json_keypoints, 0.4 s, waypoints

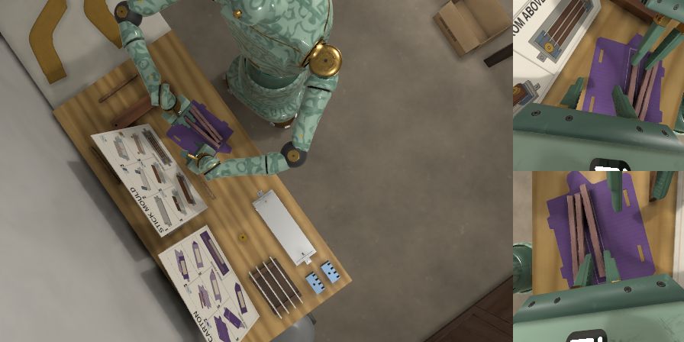R 502 -51 41, 2 46 -89, 100 -5 0, 20. L 584 28 51, -2 -62 -79, -100 -1 3, 52. Base. Camera 559 317 1528, -5 -3 -100, -62 78 1
{"right": {"points": [499.7, -106.8, 147.6, 482.2, -50.0, 41.5, 522.1, -52.1, 41.3]}, "left": {"points": [586.3, 101.9, 145.2, 547.6, 27.4, 52.0, 620.0, 27.9, 49.8]}, "base": [0.0, 0.0, 0.000]}

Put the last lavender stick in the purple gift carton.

{"right": {"points": [498.9, -82.7, 128.4, 481.8, -25.8, 22.2, 521.7, -28.0, 22.2]}, "left": {"points": [586.4, 102.0, 145.1, 547.7, 27.5, 52.1, 620.1, 28.0, 49.7]}, "base": [0.1, -0.3, 0.000]}
